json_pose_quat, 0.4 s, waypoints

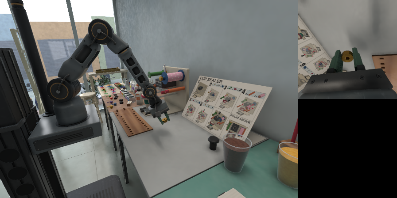R 508 -161 90, 37 -14 -92, -89 24 -39, 29. Base. Camera 151 -766 452, 39 87 -32, 90 -43 -7
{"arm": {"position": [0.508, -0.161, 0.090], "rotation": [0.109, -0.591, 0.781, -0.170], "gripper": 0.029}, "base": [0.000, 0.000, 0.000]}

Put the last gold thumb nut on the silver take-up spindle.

{"arm": {"position": [0.529, -0.028, 0.140], "rotation": [0.251, -0.646, 0.662, -0.285], "gripper": 0.019}}
